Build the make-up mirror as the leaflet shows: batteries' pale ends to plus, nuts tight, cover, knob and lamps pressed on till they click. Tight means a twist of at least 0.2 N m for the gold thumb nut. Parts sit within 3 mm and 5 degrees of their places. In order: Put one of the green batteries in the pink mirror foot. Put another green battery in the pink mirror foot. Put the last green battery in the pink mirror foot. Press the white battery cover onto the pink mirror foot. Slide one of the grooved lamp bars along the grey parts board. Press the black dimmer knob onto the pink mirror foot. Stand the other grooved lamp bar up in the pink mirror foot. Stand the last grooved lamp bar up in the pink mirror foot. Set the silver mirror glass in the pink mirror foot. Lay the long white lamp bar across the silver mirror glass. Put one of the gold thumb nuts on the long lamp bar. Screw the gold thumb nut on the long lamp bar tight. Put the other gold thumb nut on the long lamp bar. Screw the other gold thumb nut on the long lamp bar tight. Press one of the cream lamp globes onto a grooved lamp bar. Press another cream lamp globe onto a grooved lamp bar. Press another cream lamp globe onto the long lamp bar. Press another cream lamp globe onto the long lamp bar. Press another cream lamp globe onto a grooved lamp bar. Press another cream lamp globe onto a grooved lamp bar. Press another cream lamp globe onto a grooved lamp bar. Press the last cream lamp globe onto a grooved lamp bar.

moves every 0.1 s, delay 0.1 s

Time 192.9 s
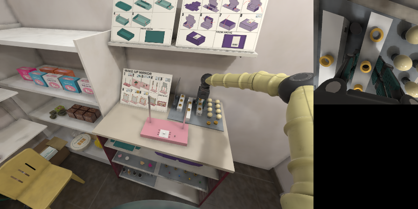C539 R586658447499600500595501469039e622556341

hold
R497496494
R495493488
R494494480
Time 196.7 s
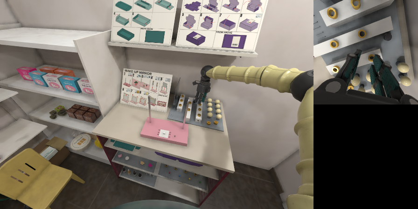C539 R582642444499600499579501562034e627551337

R502502522500482500500
R502503522500483500500
R502505521501483500500
R503506521501482500500
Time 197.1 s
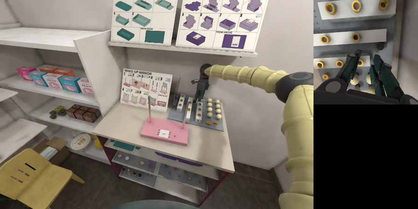C539 R583644453499600499559502581034e620556342

R503508520501482499500
R502511519501482499500
R502512517501483500500
R502510513501487500500
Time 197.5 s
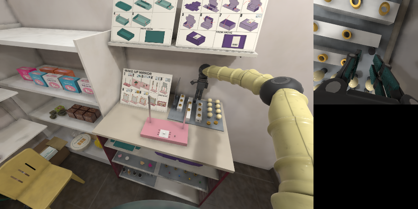C539 R584648462499600499535501594034e613563348

R501507508501491500500
R500503504501495499500
hold
hold
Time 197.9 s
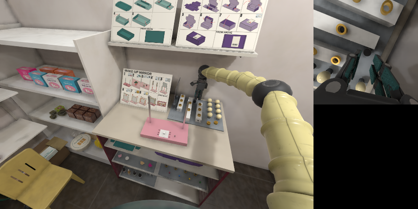C539 R585650465499600500524500597034e609567350

hold
R500510500
R500520500
R499524500
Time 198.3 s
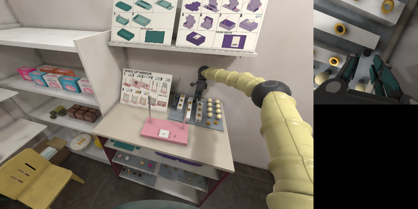C539 R585653466499600500524500597034e609568351

R500520500
R500512499
hold
hold
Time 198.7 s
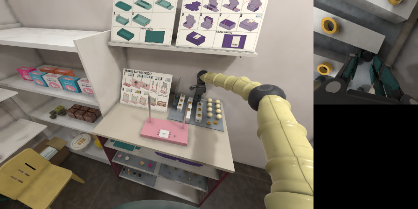C539 R585661466499600500524500597034e607573351

R499499500500500500466
hold
hold
hold
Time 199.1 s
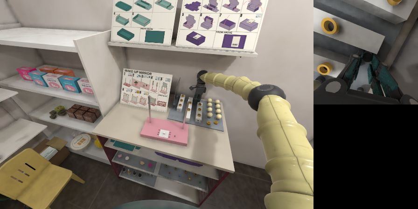C539 R585660466499600500524500597023e607573351

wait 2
R499487499
R499475497500501500500
R495467484501503501500
R491467469502504501500
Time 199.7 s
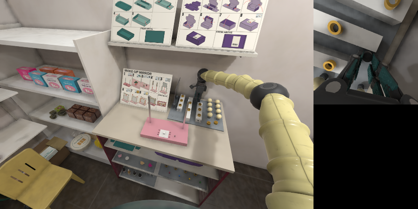C539 R585655465500600501524500597023e609569350

R490466460502506501500
R488467456501507502500
R486469456501506502500
R486470455501506502500
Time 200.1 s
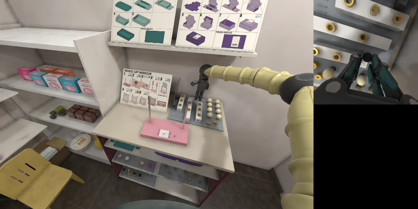C539 R580641449498600505532496595023e625554339

R487471454501507502500
R487473454501508502500
R485475453502508502500
R484477452502508502500
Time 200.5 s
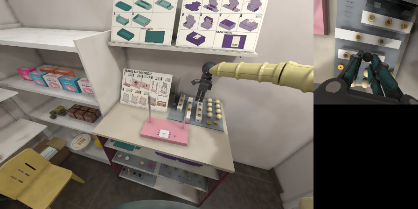C539 R575629430497600508542494591023e638543326

R484480451501508502500
R483483450501508502500
R481486450501509502500
R480489450501509502500
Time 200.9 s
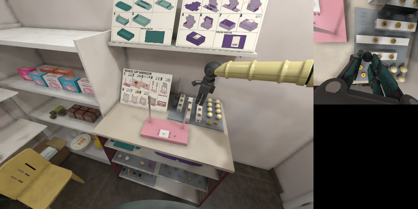C539 R568620408495599512553492585023e647536313

R479493450500510502500e513493480
R477496450500511502500e509495485
R474502452499513502500
R470508456498515502500
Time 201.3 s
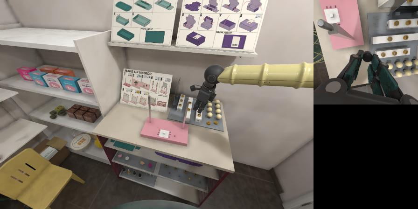C539 R559617386495599515565492575023e653532304

R465517463496516502500
R462525472494517501500
R463534482493516500500
R465541489493514500500
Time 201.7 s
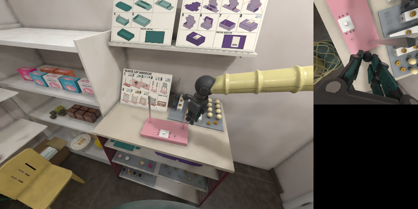C539 R545624370496599512581496558023e647529309

R469544493494513500500e468513539
R473544495494511499500e469517537
R479537497496508500500
R485526498498506500500
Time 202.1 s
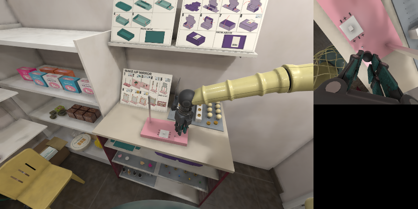C539 R531642366499600502591500541023e633533326

R493513498
hold
R500500500
hold
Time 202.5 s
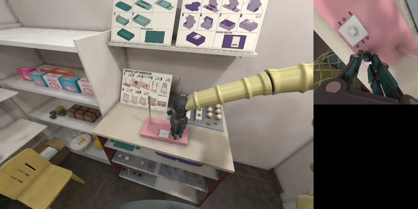C539 R528650366500600500593500536023e628536331

hold
hold
R500504500
R500508501
R500510501
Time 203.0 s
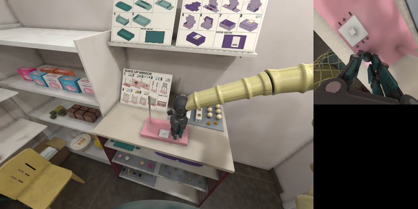C539 R528650366499600500593501536023e628536331

R500508500
R499505500
R499502500
hold
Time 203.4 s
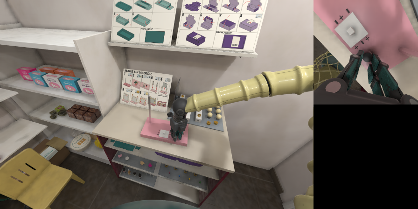C539 R528654366500600500593500536023e627538333

hold
R499508500
R499515500
R499512500
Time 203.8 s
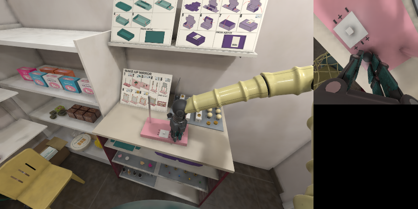C539 R528655366500600500593500536023e627538333

R499510500
R499503500
R499497500
R499495500
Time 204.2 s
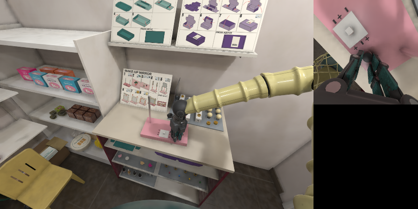C539 R528655366499600500593500536023e627538333

hold
hold
R499495500500500500511
hold
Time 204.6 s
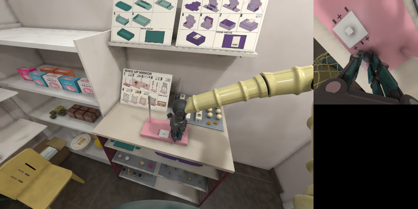C539 R528655366500600499593500536023e627538333

hold
hold
R500501500
hold
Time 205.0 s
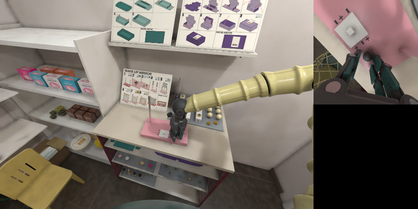C539 R528654366500600499593500536034e627537333

hold
R499493499
R499487500
R500485500
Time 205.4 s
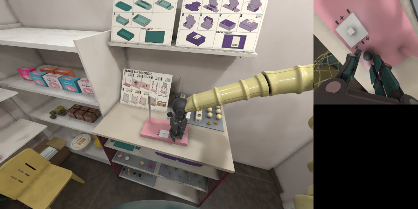C539 R528652366500600499593500536034e627537332

R500486499
R499492500
R499497500
hold
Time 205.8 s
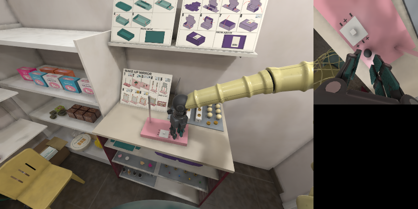C539 R527648366500600500593500536034e628534331

R500500500
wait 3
R500501500
hold
hold
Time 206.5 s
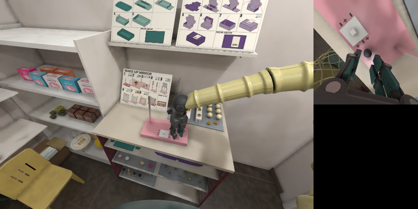C539 R528648366500600499593500536034e628534331

hold
B496500500
B483500500
B468500500
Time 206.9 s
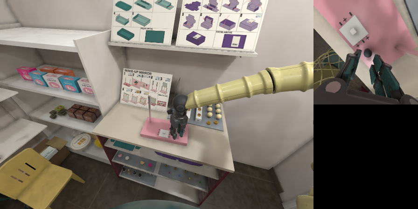C539 R528648365500600499593501536034e628534331

B458500500
B457500500
B464500500
R500502504 B478500500
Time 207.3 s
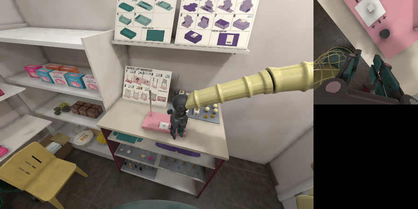C539 R528648366500600500593500536034e628534334

hold
hold
hold
hold
